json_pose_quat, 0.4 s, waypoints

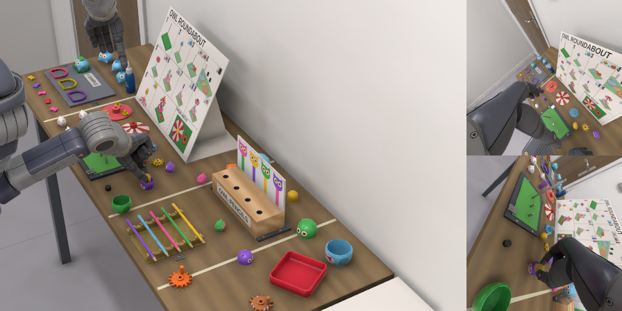R 434 -167 39, 34 -28 -90, 64 77 0, 4, tips 15 33 124, 16 59 126, 6 44 66, -10 41 58, -22 41 53. L 488 -38 282, 7 -18 -98, -44 -89 13, 96, tips 15 12 123, 21 -106 124, 4 -106 125, -13 -107 122, -28 -104 102. Camera -420 -1349 1093, 57 59 -57, 72 -70 -1
{"right": {"position": [0.434, -0.167, 0.039], "rotation": [0.211, 0.331, 0.916, -0.077], "gripper": 0.004, "thumb": [0.015, 0.033, 0.124], "index": [0.016, 0.059, 0.126], "middle": [0.006, 0.044, 0.066], "ring": [-0.010, 0.041, 0.058], "little": [-0.022, 0.041, 0.053]}, "left": {"position": [0.488, -0.038, 0.282], "rotation": [0.079, 0.970, -0.221, 0.053], "gripper": 0.096, "thumb": [0.015, 0.012, 0.123], "index": [0.021, -0.106, 0.124], "middle": [0.004, -0.106, 0.125], "ring": [-0.013, -0.107, 0.122], "little": [-0.028, -0.104, 0.102]}}

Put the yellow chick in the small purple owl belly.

{"right": {"position": [0.434, -0.167, 0.035], "gripper": 0.007, "thumb": [0.015, 0.030, 0.124], "index": [0.015, 0.062, 0.126], "ring": [-0.010, 0.041, 0.059]}}
